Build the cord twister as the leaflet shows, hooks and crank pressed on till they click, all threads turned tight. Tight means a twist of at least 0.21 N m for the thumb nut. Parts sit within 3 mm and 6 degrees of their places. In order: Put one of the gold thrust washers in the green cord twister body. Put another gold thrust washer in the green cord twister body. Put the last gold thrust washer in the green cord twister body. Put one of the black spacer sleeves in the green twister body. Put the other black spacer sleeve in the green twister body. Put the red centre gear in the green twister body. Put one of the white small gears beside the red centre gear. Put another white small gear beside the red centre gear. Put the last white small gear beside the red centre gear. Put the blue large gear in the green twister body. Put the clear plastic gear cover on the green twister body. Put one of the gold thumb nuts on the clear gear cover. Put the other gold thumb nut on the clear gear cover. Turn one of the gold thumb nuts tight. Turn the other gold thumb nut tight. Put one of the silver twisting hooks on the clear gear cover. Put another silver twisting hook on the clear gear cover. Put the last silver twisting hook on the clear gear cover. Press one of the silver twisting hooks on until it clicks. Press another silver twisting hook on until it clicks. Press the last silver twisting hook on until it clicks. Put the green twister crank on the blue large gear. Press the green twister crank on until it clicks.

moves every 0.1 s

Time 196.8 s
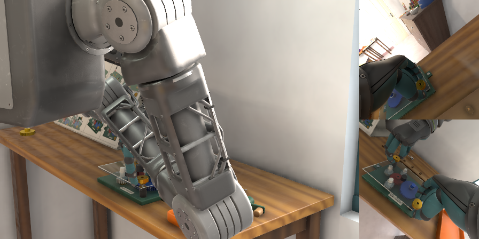C514 R479603535499600499568501573035t515522624i524572625m506571625r490542560e513584446 L473602582499600500584500554033t515477624i523429625m506429625r490459561e417521580

R500500500500498500500r500499505 L500500500500498500500
R500501500500479500500i500499500r500499505 L500500500500479500500r500500504e493500503
R500502500500457500500r500499504 L500501500500457500500r500500502
R501501500500444500500e559473484 L500500501500443500500
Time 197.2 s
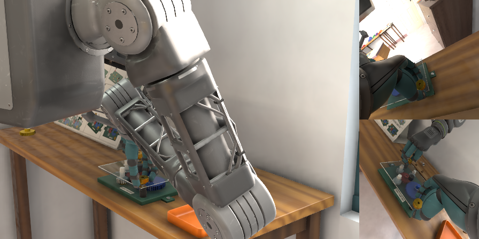C514 R479603535499600499545501589034t515522624i524571625m506571625r490541565e521581443 L473602582499600501566500575034t515478624i523429625m506429625r490460565e414521581

R501499500500440501500 L500500501500441499500
R500499501500440501500 L499499501500440499500e450503511
R500499501500440501500 L499500500500440499500
R500499501500441502500 L499500500500441499500e447496507
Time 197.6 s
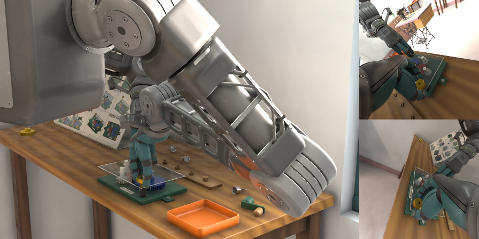C514 R479603535501600498454502589034t515522624i524571625m506571625r490540566e542567442 L473602582499600501478499598034t515478624i523429625m506429625r490460566e395523585

R500499501500443502500 L500500500500443499500
R501499501501446502500 L500499500500446499500
R500499501501449502500 L499499499500449499500e462484500
R499499500500454501500e497492532 L499499499500454499500
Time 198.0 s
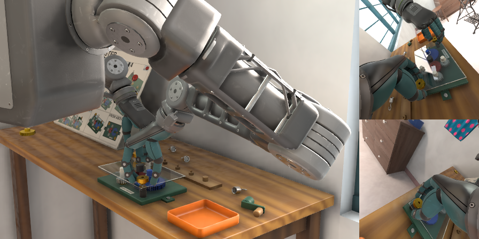C514 R480603535500600499406500535034t515522624i524571625m506571625r490540566e550557453 L473603582498600501418498557034t515478624i523429625m506429625r490460566e377519586

R499499501500463501500 L500499500500463499500
R499499501500471501500 L499500499500471499500e490481500
R500500500499475500500 L499500498500475499500
R500499500500475500500 L500499499500475499500e496489500
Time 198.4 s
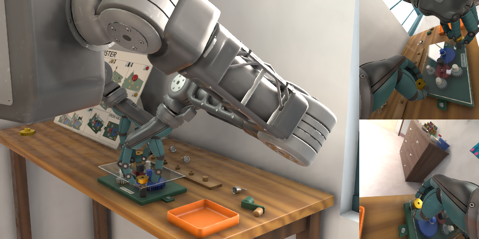C514 R479603535499600499400499494034t515522624i524571625m506571625r490540566e548555463 L473603582499600501402499519034t515478624i523429625m506429625r490460566e372511586

R499500500500474500500 L500500499500475500500e490505498
R500500499500473500500 L500500498500474500500e486519496
R500500500500473499500 L501499498500472499500e484527494
R500500500500473499500 L501500500500472499500e486533492
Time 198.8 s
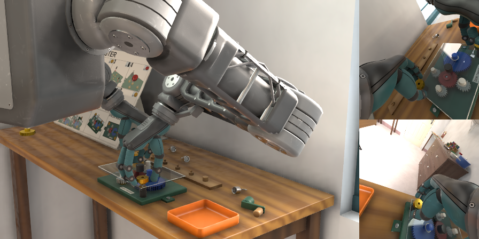C514 R479603535499600500410499457034t515522624i524571625m506571625r490540566e545554472 L473603582499600500402499482034t515478624i523429625m506429625r490460566e367516585

R499499500500469500500 L501499501500468500500e490538490
R500500500500459500500 L501500501500459500500e498543489
R500500500500456500500 L501500500501455499500
R500499500500470499500 L500499500501469499500
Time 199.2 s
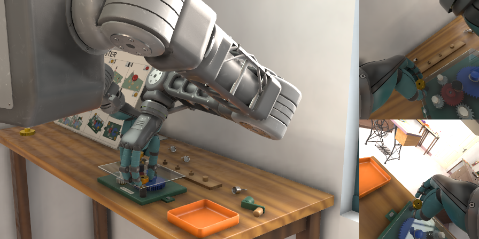C514 R479603535499600500445499416034t515522624i524571625m506571625r490540566e539551484 L473602582499600500425500433034t515478624i523429625m506429625r490460566e366532581

hold
hold
R499500500500500500500t500505500i499495500m500495500 Lt500495500i500504500m500504500
hold
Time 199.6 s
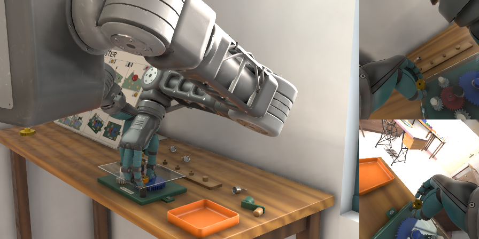C514 R479603535499600500449499414029t515525624i524569625m506569625r490540566e537550486 L473602582499600500428500430029t516475624i523431625m506431625r490460566e367533581

Rt500505500i500495500m500495500 Lt499495500i500504500m500505500
Rt499500500i500495500m500495500 Lt499496500i500504500m500505500
Rt500499500i500495500m500495500 Lt500496500i500505500m500505500
R500500500i500495500m501500500 L500500500t500499500i500501500m500501500
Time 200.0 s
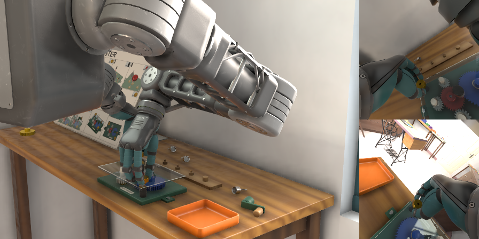C514 R479603535499600500449499414024t515525625i524563626m506564626r490540566e537550486 L473602582499600500428500430023t515473625i524435626m506435626r490460566e367533581

Rt500507499i500498499m500498499 Lt501491498i499503499m500503498r500500499
Rt501515497i499495498m500495498r500500498 Lt501484495i499507498m500507497r500500497
Rt501519495i498492497m499492497r500500497 Lt502480493i499509497m500509496
Rt501514496i499493498m500493497 Lr500500497
R500500500500505500500t501515496i499491498m500492497r500500497 L500500500500504500500t502481494i499510497m499510496r500500497
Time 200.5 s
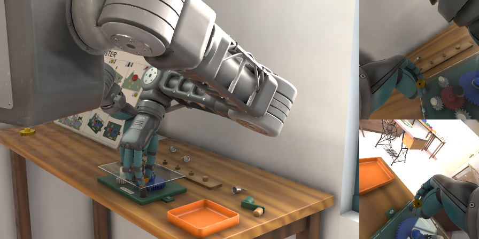C514 R479603535499600500449499414021t515528624i524563625m506564625r490540563e537550486 L473602582499600500428500430021t515471624i524435625m507435625r490460563e367533581

R500501500500522500500r500500497 L500500500500522500500
R500501500500540500500i498491497 L500501500500540501500i498510497r500500497e488478504
R501501500500544500500t502517495m499491497r500500497 L500501500500544500500
R501500500500538500500t503519494i498490496m499490496 L500501500499538500500t501481494r500499497
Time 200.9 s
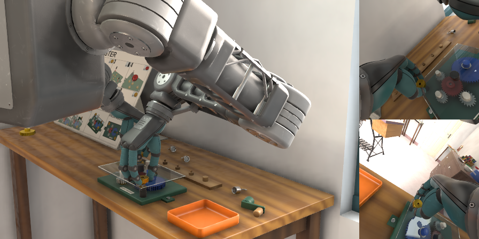C514 R479603535500600499417500444021t514528624i524563625m506564625r490541560e542553477 L473602582499600501406499467020t516471624i524435625m505436625r490460559e364527582

R501500500500534500500t503520494r500501497e514505472 L500501500499533500500e505480506
R501501501500533501500 L500501500500532500500
R501501500500532501500i498489497m500490496 L500501500500532500500r500499499
R501500500500531500500r500501499 L500501500500531500500
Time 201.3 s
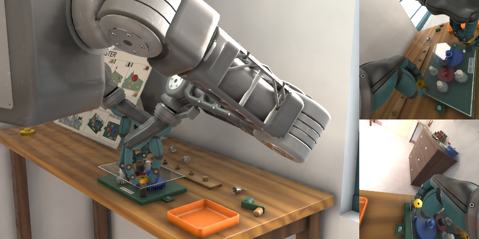C514 R479603535499600499401499487020t515528624i524563625m506564625r490541557e547556466 L473602582499600501401499512020t516471624i524435625m505436624r490458557e367520584

R501500500500531500500 L500501500500531500500e512503502
R501501500500534500500 L500501500500534501500t500481494m500509497r499499499
R501501500500540500500 L500501500500541501500
R501501499500546500500e497515464 L500501500499547500500e533512502
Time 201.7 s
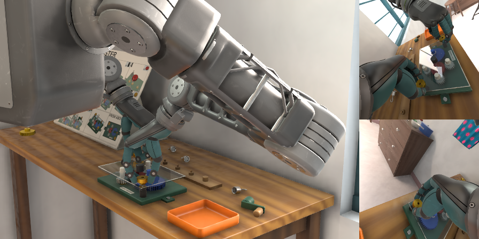C514 R479603536499600499406500535020t515528624i524563626m506564625r490542556e550557455 L473602582499600501418499557020t516470624i524435625m505436625r489457556e373523585

R501501499500551500500e488523463 L500501500499552500500
R501501499500555500500 L500501500500556501500
R501501499500557499500 L500501500500558501500
R500501499499559499500 L500501500500559501500e558501495
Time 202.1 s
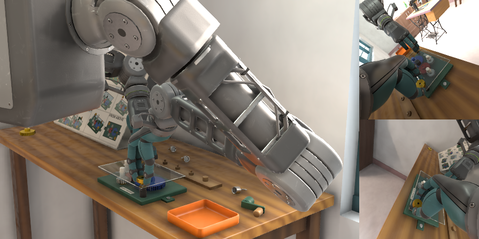C514 R479603535499600499455501590020t515529624i524563626m506564625r490542556e543567442 L473602582500600500480500598020t516470624i524435625m505436625r489457556e391527585

R500501499499560500500 L500501500500560501500
R501501499500560500500 L500501500501561501500
R500501499500560499500 L500501499501560501500e543493489
R500501499499559499500t501517495i498490497m500491497r500501500 L500501500501559501500t499484495i499509497m501507497
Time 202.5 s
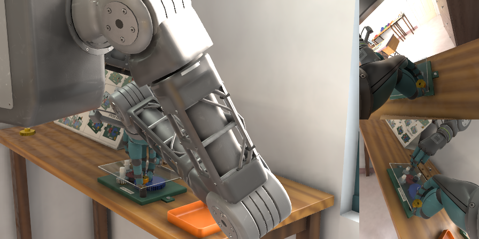C514 R479603535497600500527501596020t516528624i524563626m506563625r490542556e523580441 L473602582500600499550500586020t515471624i524435625m505436625r489457556e411525581

R500501499499541499500t500507498i499496499m500497499 L500500500501542501500t500493498i500503499m500503499
R500501499499519499500t500499500i500501500m500501500r500499500 L499500500501519501500t500501500i500499500m500499500
Rt500498500i500503500m500503500r500499500 Lt501502500i500497500m499497500
Rt500496500i500505500m500505500 Lt500504500i500495500m500495500
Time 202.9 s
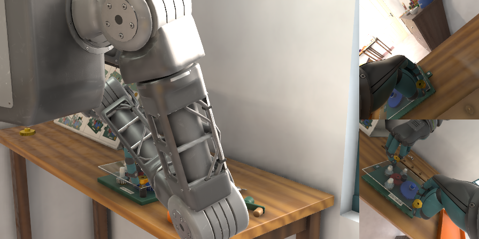C514 R480603535498600500568502573024t516526625i524565626m506565625r490542556e511584445 L473602582500600500584500554024t515473624i524434625m505434625r489457556e416523580

Rt500495500i500508500m500506500r500499504
R499500499t500497500i500506500r500499505 Lt500502500
Ri500502500r500498506 Lt500501500m500499500r500502504
R500500500500498500500r500499506 L501500500500499500500t500501500i500499500m501499500r501503506
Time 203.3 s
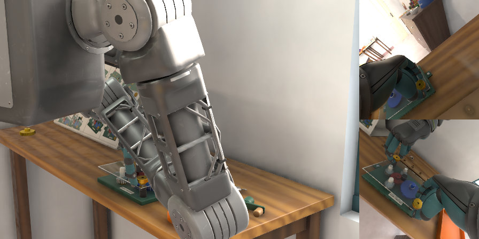C514 R479603535498600499568502573034t515522624i524572626m506571625r490541561e511584445 L473602582499600500584500554031t515476624i524430625m505430625r489458557e416523580

R500500501500481500500t500501500 L501500500500481500500r501502508e494501502
R500500501500459500500 L500501500500459500500
R501500500500445500500r500500501e559476485 L500500501501444500500r500500504
R501500500500441500500 L500500501500441500500e459506510
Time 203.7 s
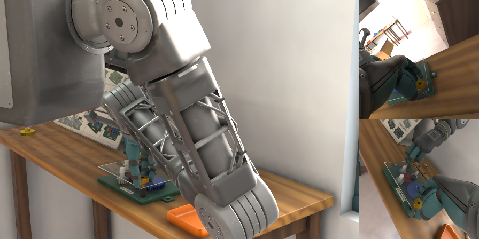C514 R479604535499600498528502596033t516523624i524571626m506571625r490540565e525579441 L473603582499600501551500586032t515477624i524429625m506430625r490460565e410525582

R501499500501440501500 L499500501500440499500
R500499501501440502500 L499500501500440499500e447502509
R500499500500441502500 L499500500500441499500
R500499501500442501500 L499499500500442499500e445495503
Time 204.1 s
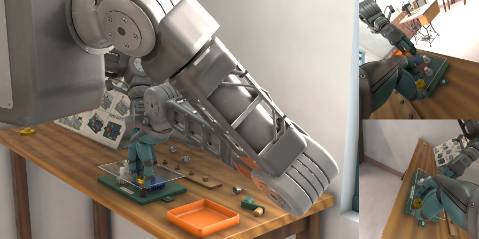C514 R479604535500600498456501590033t516523624i524571626m506571625r490540566e545565443 L473603582499600501481499598032t515477624i524429625m506430625r490460566e390526585

R501498502501445501500e516478528 L499499500500445499500
R500498502501449502500 L499499499500449499500
R499499500500454501500 L499500499500453499500e467483499
R500499500500461501500 L499500499500460498500
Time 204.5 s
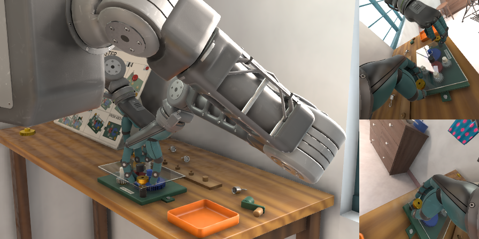C514 R479603535500600499407500536033t516523624i524571626m506571625r490540566e549558455 L473603582498600501419498559032t515477624i524429625m506430625r490460566e373522585

R500499501500466500500 L500499500500467498500
R500500501500469500500 L500500499500470499500
R499500500499470500500 L500500498500470500500e490499498
R499500500499470500500 L500500498499470500500e486516494
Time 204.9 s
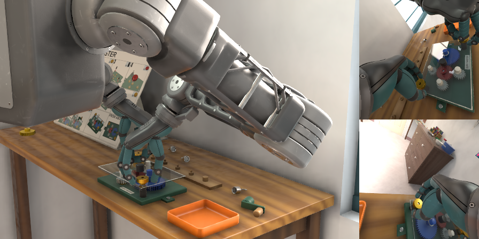C514 R479603535499600499401499484033t516523624i524571626m506571625r490540566e546556466 L473603582499600501400499510032t515477624i524429625m506430625r490460566e368517585

R500499500500469500500 L500500499499469499500e486528491
R500500499500468500500 L501500500500468499500e487534489
R500500500500463500500 L501499500501462500500e493542486
R500500500501454499500 L501499500501453500500e502546485
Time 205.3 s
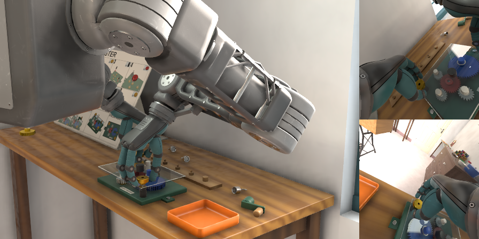C514 R479603535499600499419499441033t516523624i524571626m506571625r490540566e542554477 L473603582499600500407498464032t515477624i524429625m506430625r490460566e363531580

R500499500500457500500e485483534 L500499501501455499500
R500500500500475500500 L501499501501474499500
R501500501500492499500 L501499501501491500500
hold
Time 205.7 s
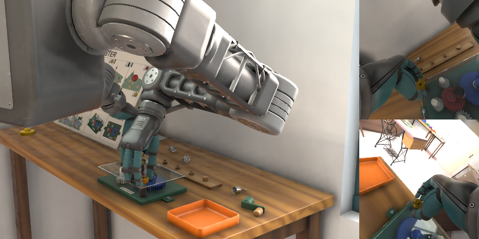C514 R479603535499600500449499414033t516523624i524571626m506571625r490540566e538549486 L473602583500600500429500430032t515477624i524429625m506430625r490460566e366540578

Rt499505500i500494500m500495500 Lt500496500i500504500m500504500
R499500500
Rt500505500i500494500m500495500 Lt500496500m500504500
Rt500502500i500494500m500495500 Lt500496500i500504500m500504500
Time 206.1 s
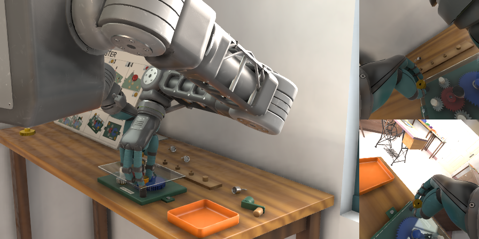C514 R479603535500600500449499414024t515527625i524565626m506566625r490540566e538549486 L473602582499600501429500430025t515474624i524433625m506434625r490460566e366540578

Rt500500499i500498500m500495500 Lt500501500m500504500
Rt500505499i499497499m500499499 Li500504500m500499500
Rt501513497i499494498m500497498r500501498 Lt500496499i499500500m500501499
Rt502520495i498491497m500493497r500500497 Lt501487497i499504499m500505498r500500498
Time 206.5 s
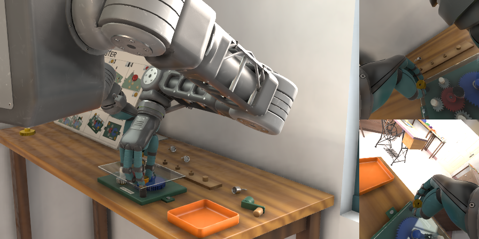C514 R479603535500600500448499414022t515527624i524564626m506565625r490540565e538549486 L473602582499600501429500430024t515474624i524435625m506434625r490460566e366540578

Rt502521493i498490496m500491496r500500497 Lt501485496i499505498m500507498r500500497
Ri498489496m499490496r500500497 Li499506498
R500500500500509500500r500500497 L500501500500509500500t501487497i499506498r500500497
R500500500500527500500r500500497 L500501500500527500500r500500497
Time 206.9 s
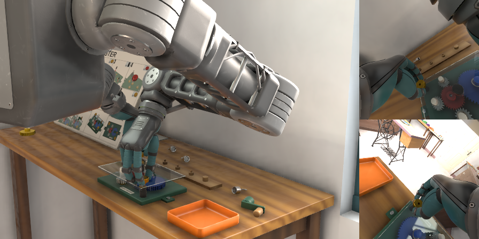C514 R479603535500600500441500419020t515529624i524563625m506564625r490540561e538549486 L473603582499600501423500436021t515472624i523436625m507436625r490460562e365539578

R500500500500541500500t501520494r500500497 L499501500499542501500e488475506
R500500500500542501500 L499501500499543500500t501486496m499507497r500499497e494470509
R500500500500537501500r500501498 L499501500500537500500t501485496i499507498m499508497e503466512
R500500500500534500500 L499501500500533500500t501482495i499508498m500509497r500499497e509468512
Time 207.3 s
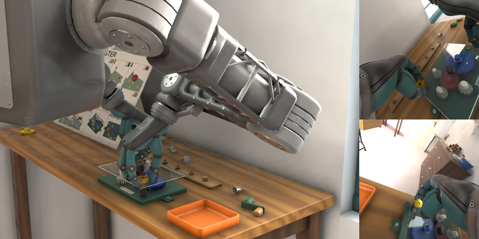C514 R479603535500600499407499463020t515529624i524563625m505564625r490541558e544553473 L473602582499600501401499487021t515471624i523436625m506436625r490459558e363528581

R500500501500533500500 L499501501500533500500i499509498m500509497
R500500501500532500500r500501499 L499501501499532500500r500499498
R500500501500532500500 L500501501500532500500
R500500501500532500500 L500501501500533501500e516503503
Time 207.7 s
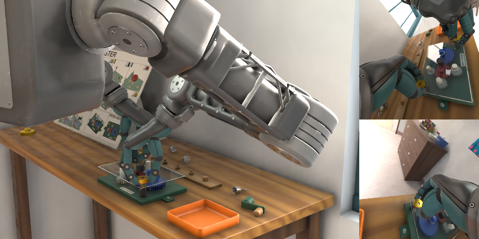C514 R479603535500600499400500502020t515529624i524563625m505564625r490542557e548556462 L473602582499600501404499526020t516471624i524436625m506436625r490458556e367523584

R501500500500537500500r500501499 L500502501500538501500
R501500501500543500500 L500501501499544501500e529509503
R501500500500549500500e495517463 L500501500499549500500t499482494r500499500
R501500500500553500500 L500501500500554501500
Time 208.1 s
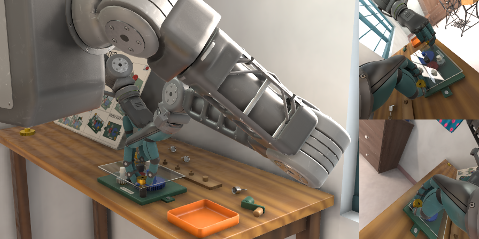C514 R479603535499600498423501564020t515529624i524563625m505564625r490543556e550559450 L473602582500600500441500581020t517470624i524435625m506436625r490457556e378525585

R501501500500556500500 L500501500500557501500
R501501500500557500500e470531478 L501502500500559501500e557503497
R501501500500559499500 L500501500500559501500t499483494
R501501500500560499500 L500501500500560501500e554496491
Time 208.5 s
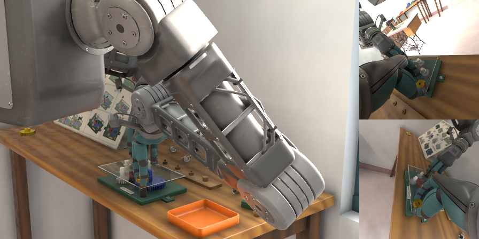C514 R479603535498600499494501600020t515529624i524564625m505564625r490543556e538571440 L473602582501600500519500598020t516471624i524436625m506436625r490457556e399527584

R501500500500560499500 L500501500500560502500
R501500500500560499500e441529514 L500501500501560501500
R501500499500553499500 L500501499501553501500
R501500499500532499500 L500501499501533501500
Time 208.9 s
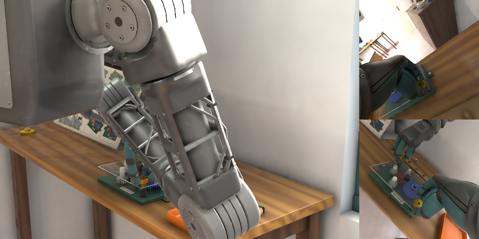C514 R479603535498600500560502580020t515529624i524564625m505564625r490543556e515583444 L473602582500600500578500563020t515471624i524436625m506436625r490457556e414525580

Lt500483495i499508497e508497498
R502500499499501499500
Lt500482495
R501500499 Lt500484496i499506499m500508497
